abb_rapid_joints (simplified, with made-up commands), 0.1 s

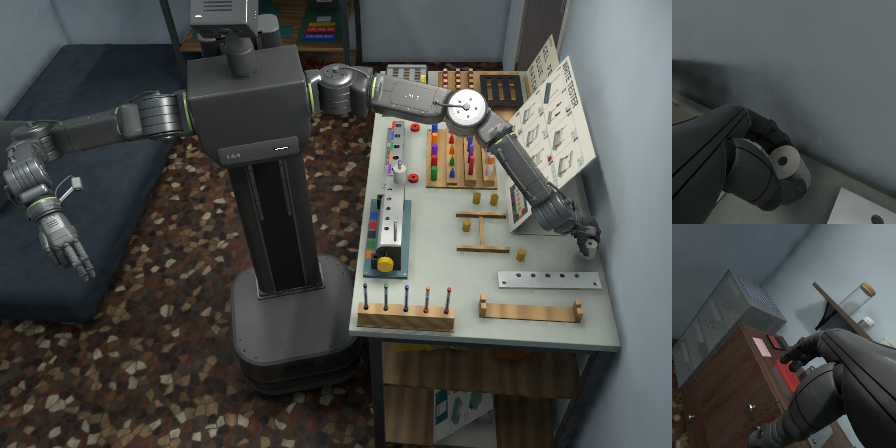R joints 131 103 -111 122 97 -54 -5, 441 -371 292, 31 14 -94, 85 40 34, 71, tips 13 -3 105, 20 81 105, 5 81 106, -8 34 56, -18 33 50. L joints 87 67 -123 49 67 -64 137, 439 739 52, 28 25 -93, 65 -76 0, 23, tips 13 -22 104, 20 -57 105, 5 -58 105, -8 -34 49, -18 -34 44. Torso joints 698. Base. Camera 1298 59 1190, -69 6 -72, 17 98 -7
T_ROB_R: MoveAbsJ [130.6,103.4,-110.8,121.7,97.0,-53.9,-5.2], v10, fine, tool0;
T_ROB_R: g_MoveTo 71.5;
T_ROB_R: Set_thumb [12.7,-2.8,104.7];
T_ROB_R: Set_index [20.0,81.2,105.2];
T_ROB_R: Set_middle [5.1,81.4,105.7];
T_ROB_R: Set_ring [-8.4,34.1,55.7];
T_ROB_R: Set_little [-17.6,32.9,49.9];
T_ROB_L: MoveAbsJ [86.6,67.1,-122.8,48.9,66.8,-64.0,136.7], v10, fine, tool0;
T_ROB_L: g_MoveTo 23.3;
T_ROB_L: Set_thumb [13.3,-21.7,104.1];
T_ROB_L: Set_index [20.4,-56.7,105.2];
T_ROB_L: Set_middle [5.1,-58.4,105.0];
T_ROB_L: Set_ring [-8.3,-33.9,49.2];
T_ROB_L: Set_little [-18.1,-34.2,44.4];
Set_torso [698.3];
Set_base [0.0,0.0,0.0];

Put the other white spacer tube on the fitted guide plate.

T_ROB_R: MoveAbsJ [130.6,103.3,-110.9,121.7,97.0,-53.8,-5.2], v10, fine, tool0;
T_ROB_R: g_MoveTo 71.9;
T_ROB_R: Set_thumb [12.6,-2.7,104.7];
T_ROB_R: Set_index [20.3,82.0,105.7];
T_ROB_R: Set_middle [5.2,81.6,105.7];
T_ROB_R: Set_little [-17.4,32.9,50.1];
T_ROB_L: MoveAbsJ [90.2,64.5,-121.8,52.0,63.8,-64.1,132.2], v300, fine, tool0;
T_ROB_L: g_MoveTo 8.7;
T_ROB_L: Set_thumb [14.2,-39.9,98.9];
T_ROB_L: Set_index [19.1,-48.4,103.1];
T_ROB_L: Set_middle [4.7,-47.5,101.8];
T_ROB_L: Set_ring [-8.3,-34.9,47.8];
T_ROB_L: Set_little [-17.9,-34.4,43.5];
